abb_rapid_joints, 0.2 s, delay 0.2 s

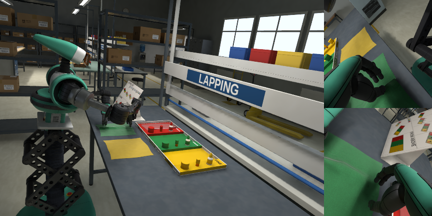R joints 75 38 -79 95 93 -57 -33, 483 -18 890, 0 0 -100, 14 99 0, 43, tips 15 18 125, 23 76 126, 7 76 126, -10 40 66, -21 39 60. L joints 47 44 -58 129 77 -72 -28, 299 8 900, 0 0 -100, 15 99 0, 13, tips 15 -33 125, 23 -61 125, 6 -61 125, -10 -40 66, -21 -39 59. Torso joints 263. Base. Camera -117 -1492 1491, 49 83 -27, 87 -48 11
T_ROB_R: MoveAbsJ [75.0,37.9,-79.0,94.6,92.6,-56.5,-32.6], vmax, fine, tool0;
T_ROB_R: g_MoveTo 43.0;
T_ROB_R: Set_thumb [14.5,17.8,124.7];
T_ROB_R: Set_index [23.5,75.7,125.6];
T_ROB_R: Set_middle [6.6,76.0,125.5];
T_ROB_R: Set_ring [-10.1,40.4,66.3];
T_ROB_R: Set_little [-21.2,39.1,59.7];
T_ROB_L: MoveAbsJ [47.1,43.6,-58.1,128.9,76.8,-72.5,-27.8], vmax, fine, tool0;
T_ROB_L: g_MoveTo 13.0;
T_ROB_L: Set_thumb [15.5,-33.0,124.5];
T_ROB_L: Set_index [23.4,-61.2,124.9];
T_ROB_L: Set_middle [6.1,-60.9,125.2];
T_ROB_L: Set_ring [-9.7,-40.4,66.0];
T_ROB_L: Set_little [-21.4,-39.3,59.4];
Set_torso [263.1];
Set_base [0.0,0.0,0.0];

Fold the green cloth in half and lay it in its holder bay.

T_ROB_R: g_MoveTo 43.1;
T_ROB_R: Set_thumb [14.7,17.7,124.7];
T_ROB_R: Set_index [23.4,75.7,125.6];
T_ROB_R: Set_middle [6.5,75.9,125.5];
T_ROB_R: Set_ring [-10.1,40.4,66.4];
T_ROB_R: Set_little [-20.6,39.1,59.2];
T_ROB_L: MoveAbsJ [46.6,42.9,-58.9,128.5,75.5,-71.9,-27.7], vmax, fine, tool0;
T_ROB_L: g_MoveTo 28.3;
T_ROB_L: Set_thumb [15.5,-25.0,124.5];
T_ROB_L: Set_index [23.4,-68.2,124.9];
T_ROB_L: Set_middle [6.1,-68.9,125.2];
T_ROB_L: Set_ring [-9.8,-40.0,65.5];
T_ROB_L: Set_little [-21.2,-39.4,59.4];
Set_base [-0.1,0.0,0.0];
